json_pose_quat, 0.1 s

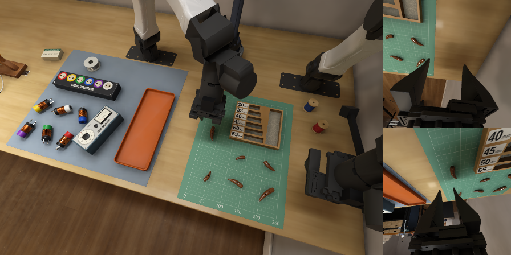R 316 -6 72, 44 -2 -90, -1 100 -2, 28. L 395 296 106, 2 -1 -100, 6 100 0, 75. Camera 586 45 588, -40 -16 -90, -27 96 -5
{"right": {"position": [0.316, -0.006, 0.072], "rotation": [0.228, -0.008, 0.974, -0.010], "gripper": 0.028}, "left": {"position": [0.395, 0.296, 0.106], "rotation": [0.010, 0.029, 1.000, -0.003], "gripper": 0.075}}

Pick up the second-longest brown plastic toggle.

{"right": {"position": [0.311, 0.012, 0.053], "rotation": [0.252, -0.009, 0.968, -0.006]}}
